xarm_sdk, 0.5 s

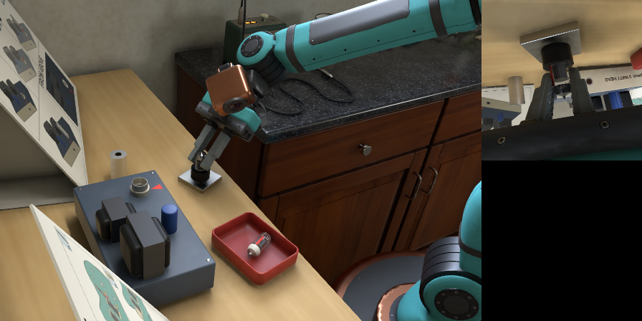R 573 -181 849, 58 46 -67, -61 79 0, 20. Camera 743 586 1396, -25 -78 -57, -97 24 10
arm.set_servo_cartesian([573.2, -180.8, 849.4, -180.0, 47.8, -142.0])
arm.set_gripper_position(153)

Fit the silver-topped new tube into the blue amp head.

arm.set_servo_cartesian([591.8, -165.5, 901.9, -179.9, 48.0, -153.4])
arm.set_gripper_position(96)
